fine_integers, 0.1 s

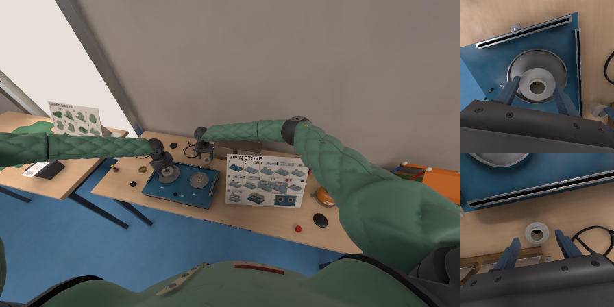R 804 114 62, 0 0 -100, 24 97 0, 70. L 692 338 92, 1 -1 -100, 72 -69 1, 67. Base. Head -4 49. Camera 145 0 858, 65 -5 -76, -7 -100 0
80436,11415,6182,-3834,-31175,-18,7025,69195,33802,9224,28828,12244,52,6693,0,0,0,-678,8477

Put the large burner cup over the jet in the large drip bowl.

80450,11387,6172,-3836,-31171,-24,7025,69210,33793,8750,28835,12241,61,5734,2,-3,3,-674,8471
